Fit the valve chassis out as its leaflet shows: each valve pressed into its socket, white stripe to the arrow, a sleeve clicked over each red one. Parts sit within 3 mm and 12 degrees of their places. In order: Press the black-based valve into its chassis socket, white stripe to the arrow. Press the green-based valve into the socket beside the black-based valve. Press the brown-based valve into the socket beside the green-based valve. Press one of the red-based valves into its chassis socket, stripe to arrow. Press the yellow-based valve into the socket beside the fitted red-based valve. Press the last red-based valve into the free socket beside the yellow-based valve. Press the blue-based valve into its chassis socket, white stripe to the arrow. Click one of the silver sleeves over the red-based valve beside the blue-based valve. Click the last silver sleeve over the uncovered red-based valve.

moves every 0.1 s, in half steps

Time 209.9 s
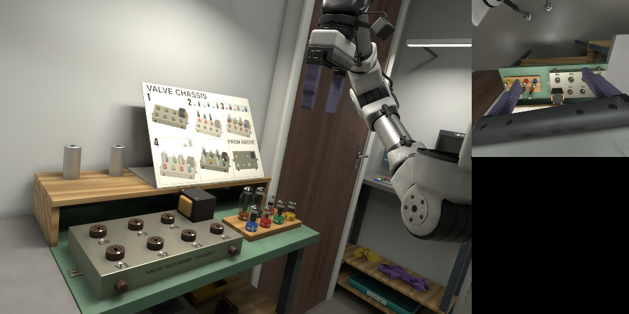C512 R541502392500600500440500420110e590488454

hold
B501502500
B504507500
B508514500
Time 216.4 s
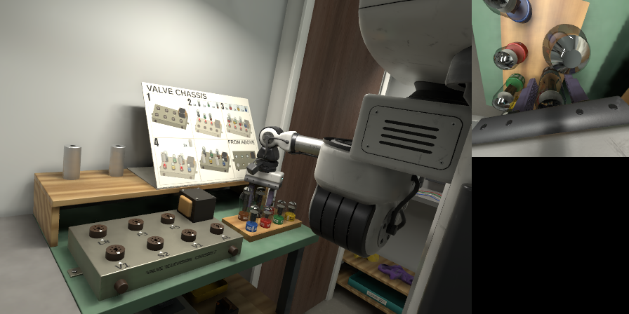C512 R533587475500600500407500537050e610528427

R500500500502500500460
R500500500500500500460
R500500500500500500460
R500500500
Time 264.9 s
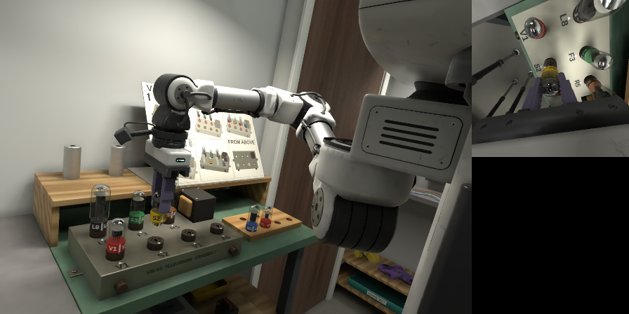C512 R472563393500600500440500580029e548505443

hold
R500502500
R500516500
R500530500
R500536500
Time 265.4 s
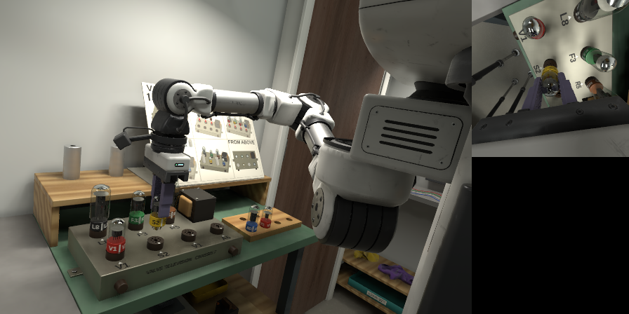C512 R472567393500600500440500580029e547506443

R500534500
R500532500
R500530500
R500530500
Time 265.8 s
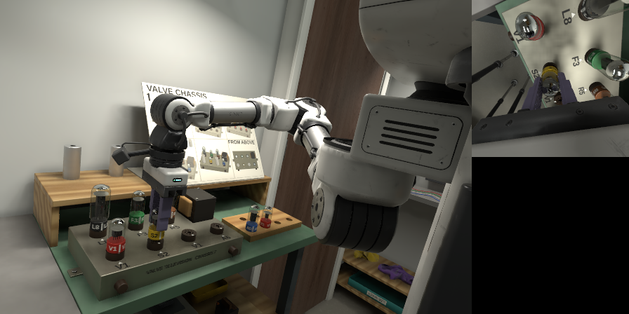C512 R472574393500600500440500580029e547509444

R500530502
R500528500
R498534500502500499500
hold
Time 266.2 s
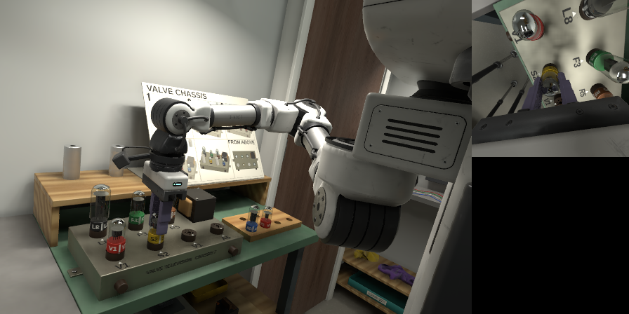C512 R472575393499600500440500580029e546510444

hold
R500516502
R500500502500500500500
R500496500
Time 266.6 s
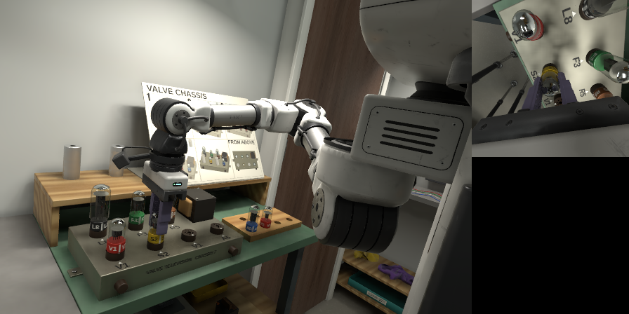C512 R472575393499600500440500580029e547510444

hold
hold
R500496500500500500513
hold
hold
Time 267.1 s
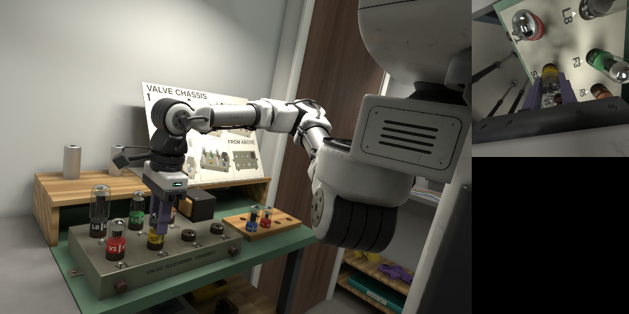C512 R472575393499600500440500580029e547510444

hold
hold
hold
R500498500
R501484502
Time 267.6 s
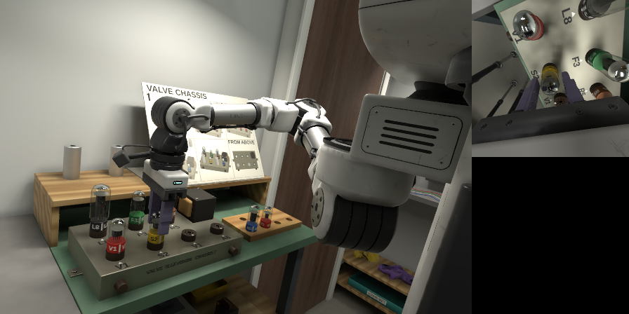C512 R472574393499600500440500580042e547509444

R505466505
R517446516
R532436532500498500500
R553446554
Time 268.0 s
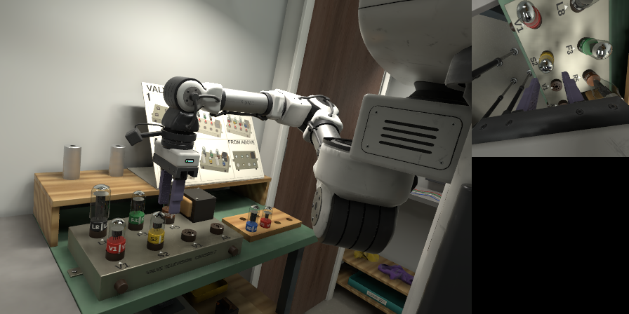C512 R477562398499600500439500579042e554506443

R570466568500498498500
R579488576500496498500
R578504578
R580514578
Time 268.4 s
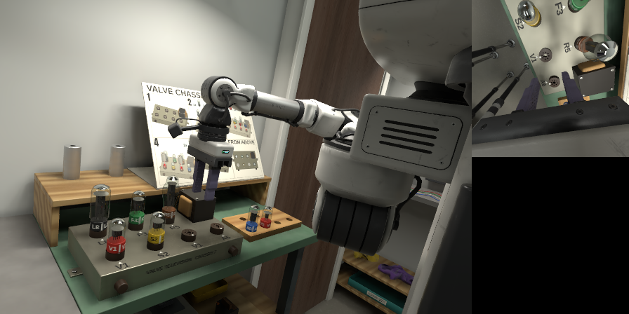C512 R491560412499600500438500578042e577511441

R580520578500498498500
R580522578500496498500
R578522578
R578520578502496500500e586506448
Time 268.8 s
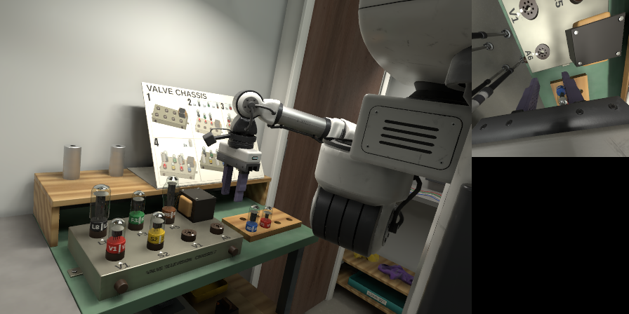C512 R510565430500600499436500577042e597521435

R578520578e576500446
R580520578500498498500e566516454
R578522578500498498500e554530461
R578520578500496498500e546524463
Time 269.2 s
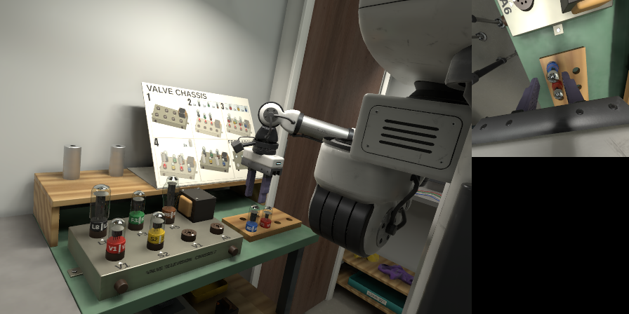C512 R527569447500600500434500575042e612524424

R574518571e538524468
R555514554
R535510535502498499500
R517506516
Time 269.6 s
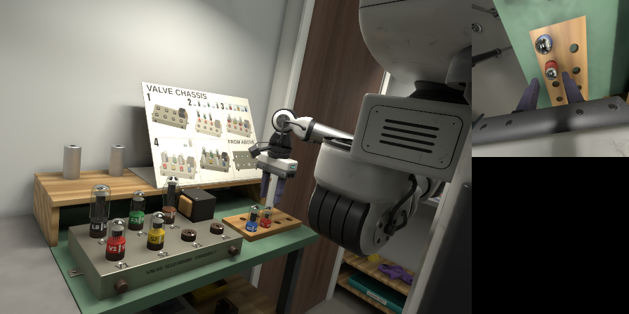C512 R538572457500600500433500574042e618528419

hold
hold
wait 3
R498500500
hold
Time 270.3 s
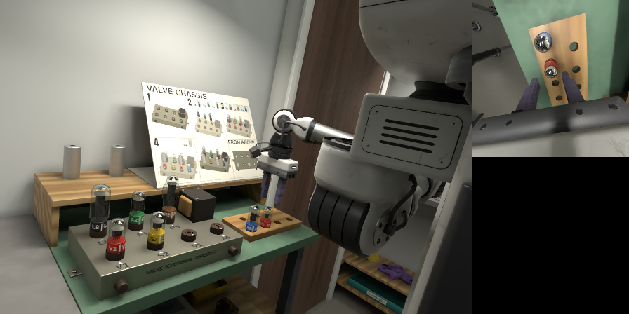C512 R538572457500600500433500574042e618528419

hold
hold
R502514500
R501530502500500502500
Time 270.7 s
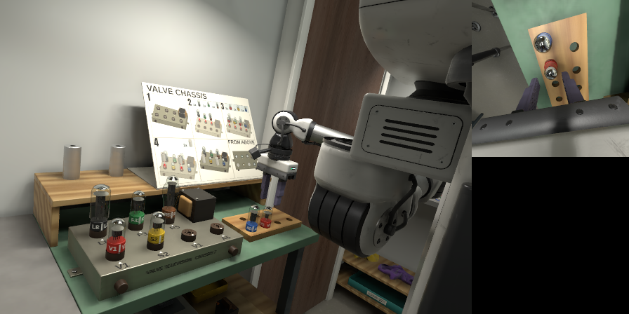C512 R538574457500600500433500574042e618529419

R501550502
R500562502
R500554500
R500538500
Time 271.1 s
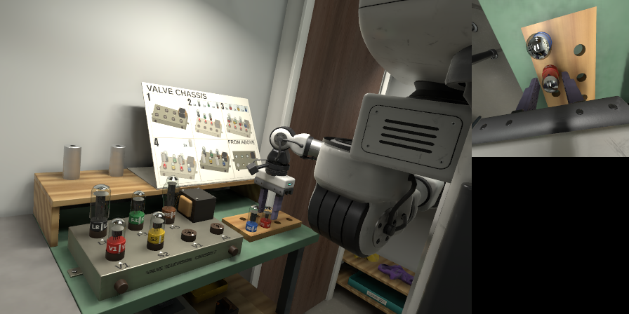C512 R538585458499600500433500574042e619534418

R500518500
R500506500
hold
R500500500500500500460
R500500500500500500460
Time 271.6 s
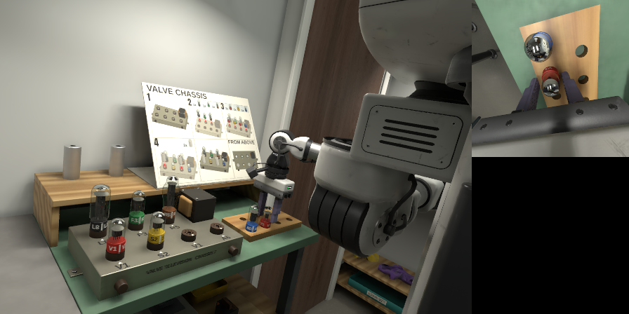C512 R538586457499600500433500574042e619536418

R500500500500500500460
R500500500500500500464
hold
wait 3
R500484500
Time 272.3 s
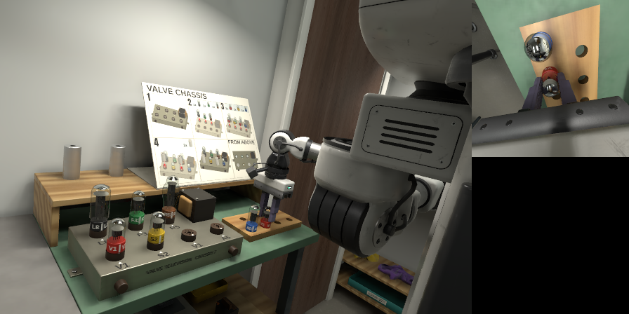C512 R538586457500600500433500574028e619536418

R500464500498500500500
R500434498
R502414492500502500500
R502412472500508500500e505422481
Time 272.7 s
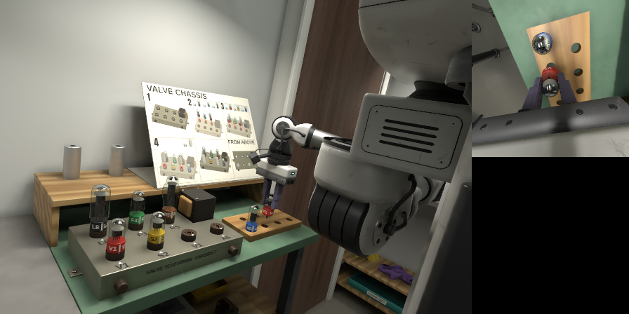C512 R538574457500600500433500574028e619529418

R502426449500514500500e509420469
R491444424500520500500e509438469
R474464410500524500500
R454480407498526500500
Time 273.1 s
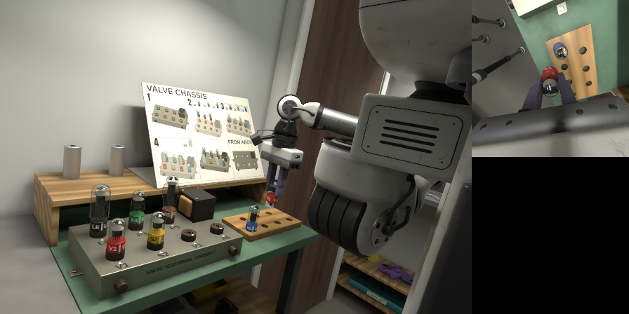C512 R537562445500600500442500582028e620515413

R437488411498528501500
R425494419498530501500e450470540
R415496425500528500500
R407500433500528500500e416466560
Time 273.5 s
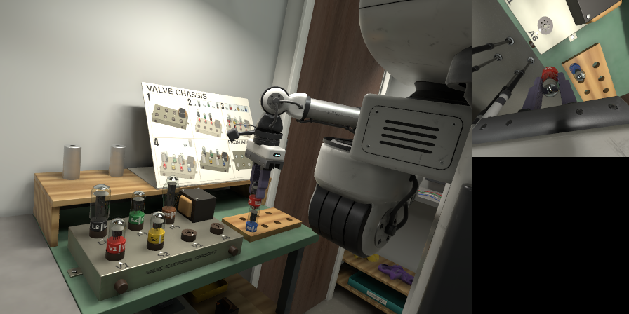C512 R521560425501600500462500593028e611507419

R405502439500528502500e404484568
R402506444498528501500e392500573
R401510448498528501500e383510571
R404510453500526502500e381520562
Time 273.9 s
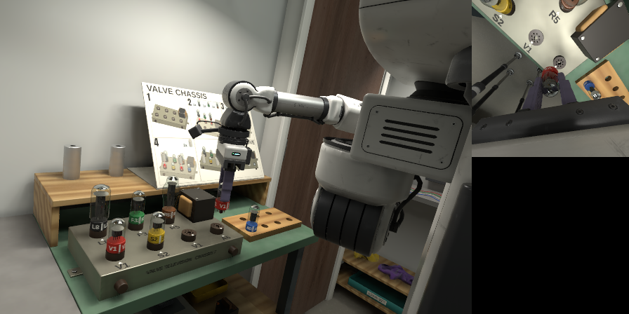C512 R503560414501600500480501598028e588505434

R415510460500524502500e390522548
R442512474500518500500e424510527
R470514487
R491510496
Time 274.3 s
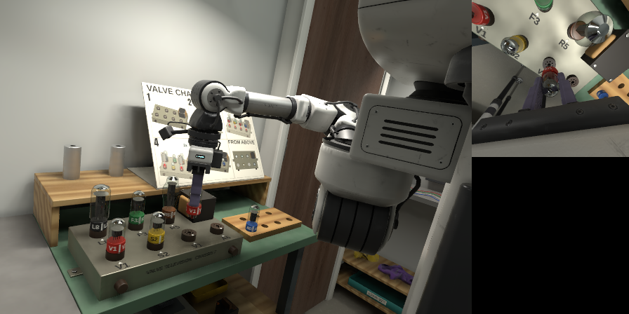C512 R487563407501600500495500600028e571507441

hold
hold
hold
R500512498500502502500
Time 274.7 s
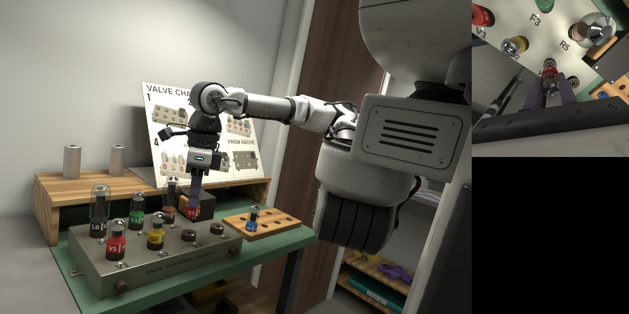C512 R487564407500600500495500600028e571507441

R499526498
R498534500
R500534500502500500500
R500532500
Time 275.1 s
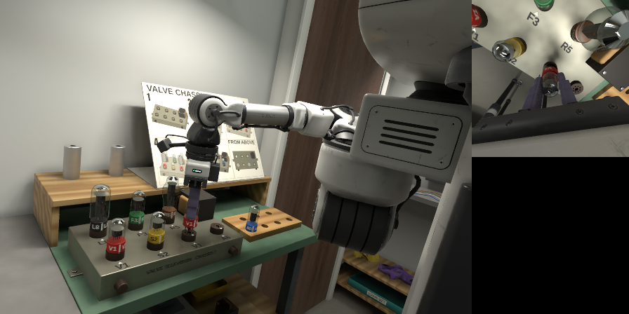C512 R487571407499600500496500600028e571510442

R500530500
R500530500
R500528500
R500526500
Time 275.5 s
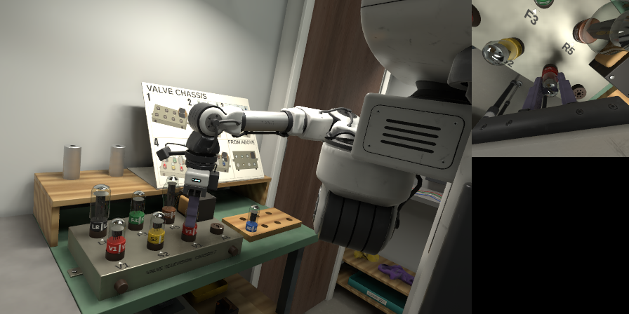C512 R487575407499600500496500600028e570512443

R500532500
hold
hold
R500514500
R500498500500502500500
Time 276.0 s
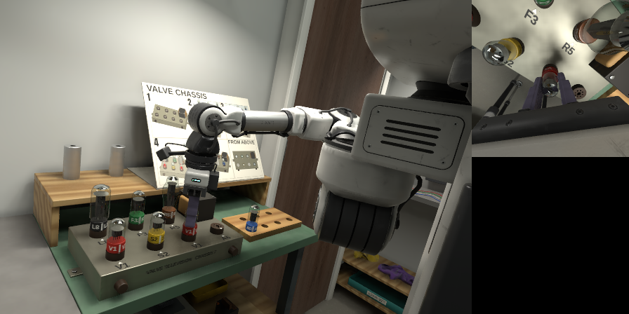C512 R487575407499600500496500600028e570512443

R500494500
hold
hold
R498494500500500500514
hold
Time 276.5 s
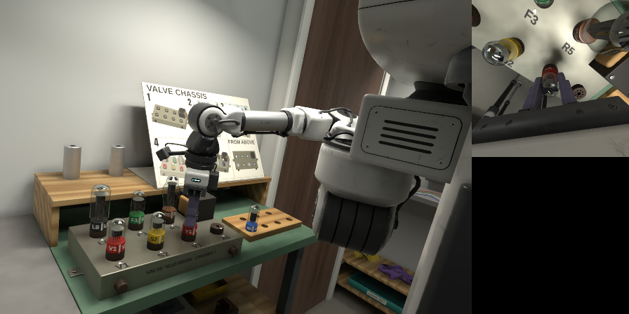C512 R487575407499600500496500600028e570511443

hold
hold
hold
hold
R502498500
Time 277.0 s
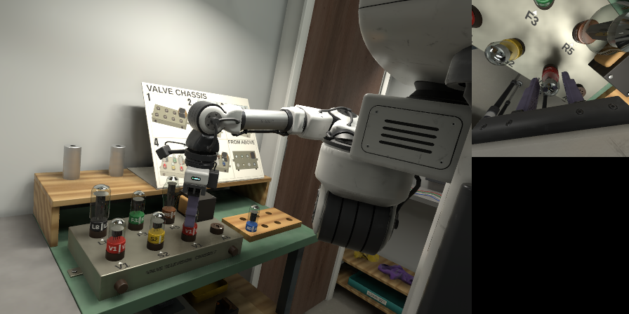C512 R487574407499600500496500600042e570511443

R502486500
R502472500
R511454505
R526446512
